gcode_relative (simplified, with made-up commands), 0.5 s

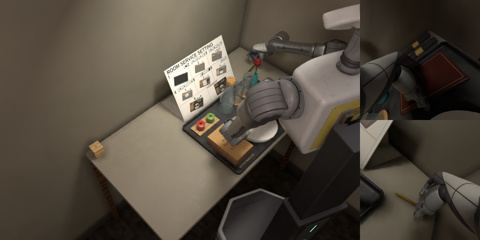R 781 -219 46, 0 0 -100, 85 52 0, 12, tips 16 31 122, 18 70 123, 7 47 80, -11 44 72. L 457 -178 21, 1 -2 -100, -41 91 -2, 104, tips 9 11 133, 25 -111 135, 7 -111 135, -11 -111 131. Base. Camera -421 700 1282, 59 -22 -78, -34 -94 0

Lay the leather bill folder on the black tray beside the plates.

T1 G91 G1 X0.2 Y0.5 Z0.1
T2 G91 G1 X0.4 Y1.0 Z0.0 A0.0 B0.0 C0.0 S91.6
